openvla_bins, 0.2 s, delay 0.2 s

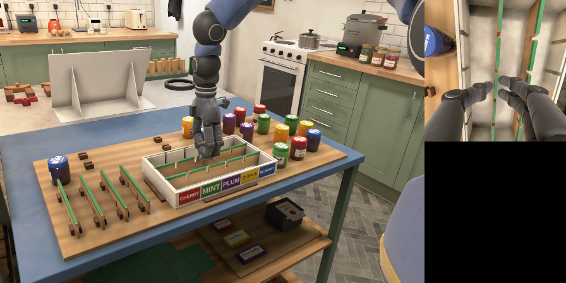R -24 32 986, -3 92 39, 55 35 -76, 9, tips 0 -15 176, 15 16 178, -15 16 178. Base. Camera 525, 5 -90 -43

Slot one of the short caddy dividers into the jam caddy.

118 131 113 127 155 139 31 128 128 128 128 128 128 128 128 128 128 128 128
